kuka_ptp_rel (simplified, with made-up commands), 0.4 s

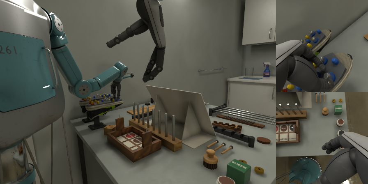R joints 84 18 -70 82 -84 95 -115, 413 -6 423, -72 23 -66, 69 19 -69, 96, tips 15 -12 123, 21 106 124, 4 106 125. L joints 8 18 51 96 -31 -106 73, 187 645 191, 1 1 -100, 72 -69 0, 12, tips 16 -28 124, 16 -66 125, 7 -44 74. Torso joints 477. Base. Camera 482 -394 416, -13 97 -18, 99 13 -4

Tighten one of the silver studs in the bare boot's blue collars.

R: PTP_REL {A1 0.06, A2 0.09, A3 0.06, A4 0.26, A5 0.06, A6 0.04, A7 0.19}
L: PTP_REL {A1 18.15, A2 -0.73, A3 11.19, A4 -14.96, A5 -21.09, A6 -0.97, A7 13.69}
L: GRIP(11.8)
